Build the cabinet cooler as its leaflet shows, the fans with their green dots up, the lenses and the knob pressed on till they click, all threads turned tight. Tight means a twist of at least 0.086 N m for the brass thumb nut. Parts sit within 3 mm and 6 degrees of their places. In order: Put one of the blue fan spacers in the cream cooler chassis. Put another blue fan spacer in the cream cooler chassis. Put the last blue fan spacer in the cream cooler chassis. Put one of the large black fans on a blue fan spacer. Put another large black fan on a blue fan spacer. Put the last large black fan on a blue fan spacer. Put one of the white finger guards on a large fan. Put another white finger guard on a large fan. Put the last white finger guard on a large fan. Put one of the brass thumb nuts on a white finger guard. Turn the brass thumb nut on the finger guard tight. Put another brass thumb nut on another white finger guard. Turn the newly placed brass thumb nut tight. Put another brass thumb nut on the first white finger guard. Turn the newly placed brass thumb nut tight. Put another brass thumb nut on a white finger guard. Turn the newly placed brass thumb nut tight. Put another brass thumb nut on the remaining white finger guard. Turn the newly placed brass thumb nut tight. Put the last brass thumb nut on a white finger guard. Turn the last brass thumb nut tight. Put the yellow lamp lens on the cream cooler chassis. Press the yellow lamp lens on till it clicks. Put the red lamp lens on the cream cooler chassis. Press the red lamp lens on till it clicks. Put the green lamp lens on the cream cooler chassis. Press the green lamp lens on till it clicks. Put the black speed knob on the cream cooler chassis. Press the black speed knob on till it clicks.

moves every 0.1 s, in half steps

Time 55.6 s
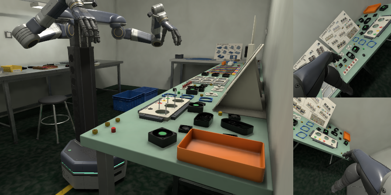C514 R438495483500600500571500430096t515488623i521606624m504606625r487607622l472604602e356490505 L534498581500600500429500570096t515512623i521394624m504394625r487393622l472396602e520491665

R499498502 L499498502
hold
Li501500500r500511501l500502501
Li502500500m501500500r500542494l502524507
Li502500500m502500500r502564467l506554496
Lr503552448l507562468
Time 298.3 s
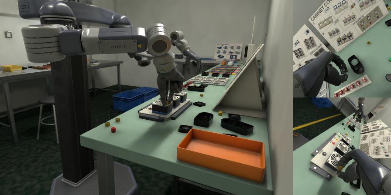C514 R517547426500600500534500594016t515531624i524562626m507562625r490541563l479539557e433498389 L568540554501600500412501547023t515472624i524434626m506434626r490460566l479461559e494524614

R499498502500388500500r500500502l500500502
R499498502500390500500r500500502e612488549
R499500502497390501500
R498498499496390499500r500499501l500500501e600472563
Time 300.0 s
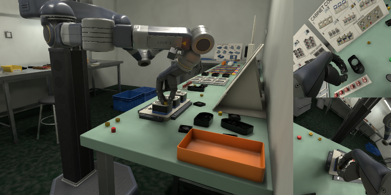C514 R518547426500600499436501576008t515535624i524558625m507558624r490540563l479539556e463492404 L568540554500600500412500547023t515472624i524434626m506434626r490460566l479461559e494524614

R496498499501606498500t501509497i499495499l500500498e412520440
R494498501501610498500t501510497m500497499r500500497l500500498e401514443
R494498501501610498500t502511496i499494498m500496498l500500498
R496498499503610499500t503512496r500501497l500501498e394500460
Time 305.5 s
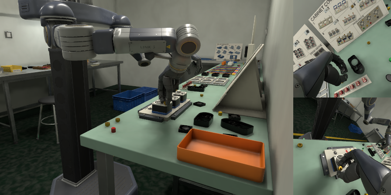C514 R517548426501600501463499593017t515531624i523563625m506562625r490540566l478539559e455497398 L568540554501600500412500547023t515472624i524434626m506434626r490460566l479461559e494524614

R498498499497398501500e584468562
R498498499497436501500m500501500
R498498496496478499500
Rm500502500
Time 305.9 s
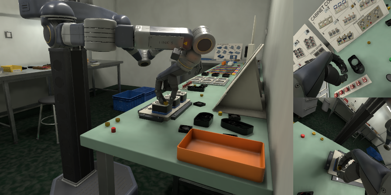C514 R518547426501600501424500564017t515531624i523563625m506562625r490540566l478539559e466493406 L568540554501600500412501547023t515472624i524434626m506434626r490460566l479461559e494524614

Rt500503500i500497500m500496500
Rt500504500
Ri500496500
Rt500504500i500496500m500497500
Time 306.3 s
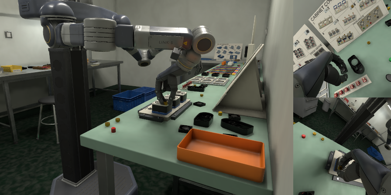C514 R517547426501600500424500565011t515533624i523560625m506559625r490540566l478539559e466492406 L568540554501600500412500547023t515472624i524434626m506434626r490460566l479461559e494524614

R497498501t500499500i500496500m500499500
Rt500504499i500499500m500498499
Rt501510497i499497499m500496498r500500497l501501498
Rt501513496i499497498m500495497
R497500501500508500500t501511497i499496498r500500497l501501497
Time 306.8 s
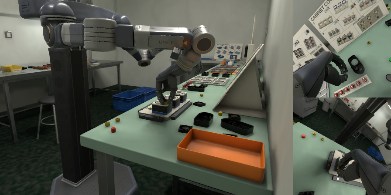C514 R518547426501600500424501565008t515535624i523559625m507558625r490540564l479539558e466492406 L568540554501600500412500547023t515472624i524434626m506434626r490460566l479461559e494524614

R497500501500546500500t501511497i499494498m499494498r500500497e472502476
R496500499500588500500l500500498
R496498499501606498500t501509497i499495499m499496499r500500497l500500498
R496498499501608498500t501511497r500500497l500500498e403518444 L498496499500500500500
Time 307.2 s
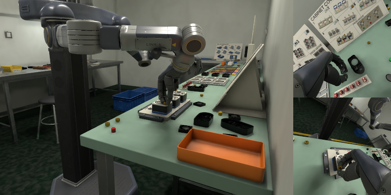C514 R517547426500600499469501595008t515535624i523559625m506557625r490540561l479540555e454495397 L568540554500600500412500547023t515472624i524434626m506434626r490460566l479461559e494525614

R496500499501608498500t501512496i499494498m500495498l500501498e398504450
R496500499501610498500t501513496r500501497l500501498 L497500501
R496500499501610498500l500501498e400490469
R497500501501608498500l500501498
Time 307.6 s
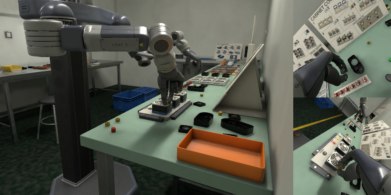C514 R517547426500600499550501587007t515536624i523559625m506557625r490541558l478541552e432494388 L568540554500600500412500547023t515472624i524434626m506434626r490460566l479461559e494524614

R496498502502594497500r500501499e437446489
R497498501501578498500e465424498
R497500501500568500500
R497500501499542497500m500494497r500501499e499440509
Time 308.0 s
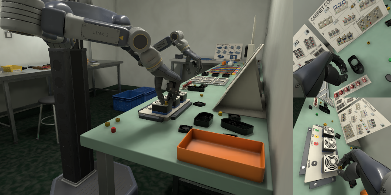C514 R517547426500600500592500540007t515536624i524559625m506557625r490542557l478542551e423480387 L568540554500600500412500547023t515472624i524434626m506434626r490460566l479461559e494524614

R497498501499514497500
R499498502500502500500
hold
hold
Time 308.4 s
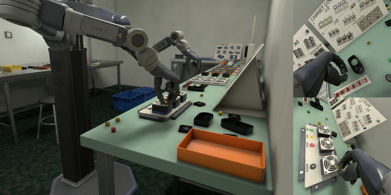C514 R517547426500600500594500534007t515536624i524559625m506557625r490542556l478542551e423476388 L568540554500600500412500547023t515472624i524434626m506434626r490460566l479461559e494524614

hold
Rt501515494i499492497m500493497r499501500e501512498
Rt502516494e496526495
Re495534494
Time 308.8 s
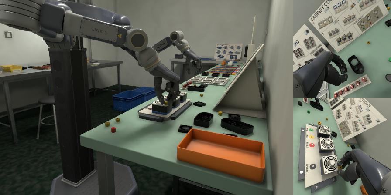C514 R517547426500600500594500534006t515536624i524558625m507557625r490543556l478542551e422478388 L568540554500600500412500547023t515472624i524434626m506434626r490460566l479461559e494524614

R497500501500506500500t502517494i498492497m499492496e498528496
R497500501500530500500e502490501
R496500502499554502500e511468505
R498500503499564502500
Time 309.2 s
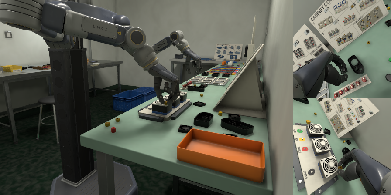C514 R517547426500600499600500507006t516536624i524558625m506557625r489543556l478542551e423478388 L568540554500600500412500547023t515472624i524434626m506434626r490460566l479461559e494524614

R498500503502568501500i498491497
R499500502501574498500t501517494
R499500502500580500500
R499500502500592500500e584498523
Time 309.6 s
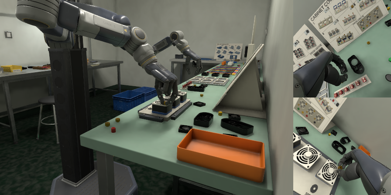C514 R517547426500600500587500451006t516536624i523558625m506557625r489543556l478542551e432476390 L568540554500600500412500547023t515472624i524434626m506434626r490460566l479461559e494524614

R499500502500604500500
R499500502500608500500e606512543
R499500502499604502500
R499500502499568502500e566510538
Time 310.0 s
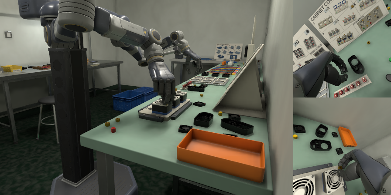C514 R517547426501600500535500406006t515536624i523558625m506557625r489543556l478542551e453478398 L568540554500600500412500547023t515472624i524434626m506434626r490460566l479461559e494524614

R497500501499526502500
hold
Rt502516494i499492497m500493497
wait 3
R497500498
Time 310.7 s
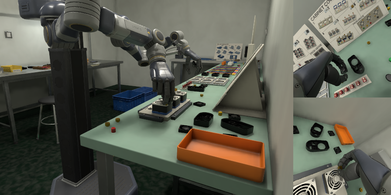C514 R517547426500600500524500403006t516536624i524558625m506557625r489543556l478542551e456478400 L568540554500600500412500547023t515472624i524434626m506434626r490460566l479461559e494524614

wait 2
Rt500508497i499495498m500496498
Rt500501500i500499500m500499500
Rt500499500i500501500m500501500
Rt500498500i500503500m500503500
Rt500498500i500503500m500504500
Rm500503500
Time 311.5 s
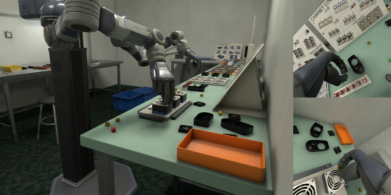C514 R517548426500600500524500403012t516533624i524561625m506559625r489543556l478542551e456478400 L568540554500600500412500547023t515472624i524434626m506434626r490460566l479461559e494524614

hold
Rt500499500m500502500r500498503l501498502
R497500501500480500500t500498500r501497504l501497503
R498500499500436500500t499498500i499501500r500498506l500499504
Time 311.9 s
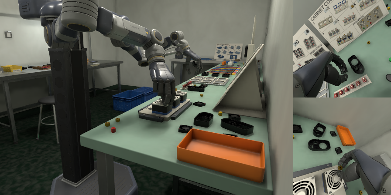C514 R517548426500600500537500407015t516532624i524562625m506562625r490540559l479539553e454478399 L568540554500600500412500547023t515472624i524434626m506434626r490460566l479461559e494524614

R497498498500402500500r500500504l500499503e413484458
R494498498501392498500r500499503
R496498499501398498500r500500502l501500502e400494466
R498498499501412498500r500500502l501500502
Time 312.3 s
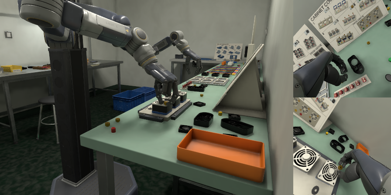C514 R517548426499600500591500459017t515531624i524563625m506562625r490540563l478539556e434475390 L568540554500600500412500547023t515472624i524434626m506434626r490460566l479461559e494524614

R498498499500424500500r500500502
R498498499500430500500r500500502l500500502e448530484
R498498499501432498500
R498500499501434498500r500500501l500500502
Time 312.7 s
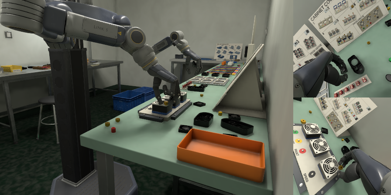C514 R517548426499600500599501511017t515531624i524563625m506562625r490540565l478539559e423480387 L568540554500600500412500547023t515472624i524434626m506434626r490460566l479461559e494524614

R499498497501434498500
R498498499500430500500e502548497
R498498499500426500500
R499498502501424498500e529554503
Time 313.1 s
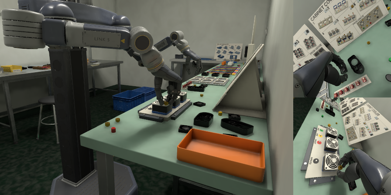C514 R517548425500600500580500560017t515531624i524563625m506562625r490540566l479539560e423490387 L568540554500600500412500547023t515472624i524434626m506434626r490460566l479461559e494525614

R499500502500412500500
R500500500498396499500e581534519
R499500502500390500500
R499500502500390500500e608496537
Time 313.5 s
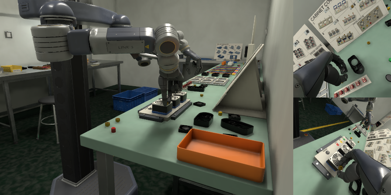C514 R517548426500600501515499599017t515531624i524563625m506562625r490540566l479539560e438498390 L568540554500600500412500547023t515472624i524434626m506434626r490460566l479461559e494524614

R499500502500390500500
R500498500497390501500e608484559
R498498499496390499500
R497498501497398501500e584474562
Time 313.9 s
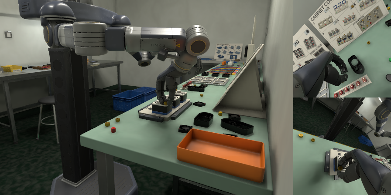C514 R517548426501600501437500578016t515531624i524563625m506561624r490540566l479539560e460495402 L568540554500600500412500547023t515472624i524434626m506434626r490460566l479461559e494524614

R497500501497436501500
Rm501503501
R496500495497496501500
Rm501504502
